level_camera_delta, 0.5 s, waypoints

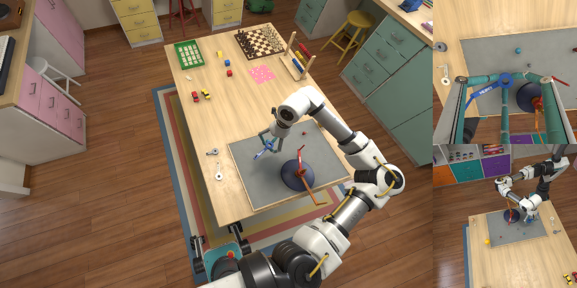R 251 775 354, 0 100 0, 95 0 -30, 32, tips 0 -21 199, 21 12 199, -20 12 199. Base. Camera 926, -1 91 42, 100 1 0

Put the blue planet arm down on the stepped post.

R616491422499588500485t500513496i482490494m518490494 B500500500
